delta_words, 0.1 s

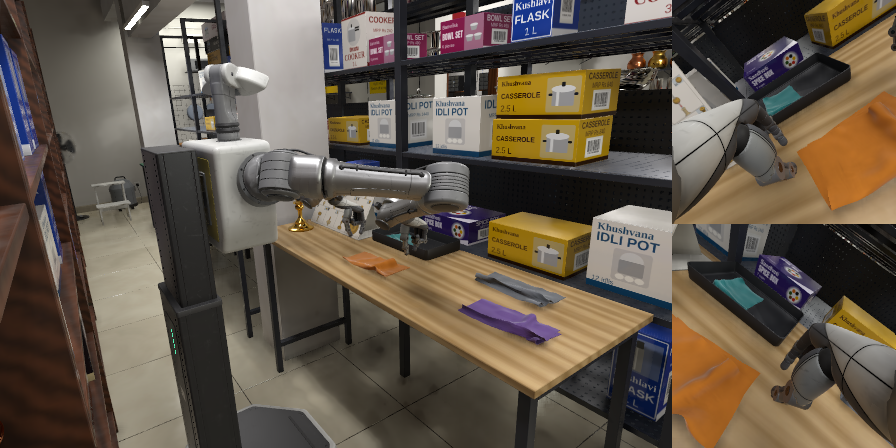R 230 510 1390, -7 99 7, 73 0 68, 17, tips 15 28 134, 17 74 135, 7 47 80, -11 44 71. L 49 503 1600, 5 99 -8, -85 0 -53, 17, tips 15 -27 134, 16 -74 135, 7 -47 80, -11 -43 71. Base. Camera 597, -2 28 96, 100 6 0

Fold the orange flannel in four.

R left 1 down 1 away 1 ccw 5 close 1t500500500i500500500m500500500r500500499 L right 1 down 2 away 1 tipaway 1 cw 5 open 1t500501500i500500500m500500500r500500499 B500500500
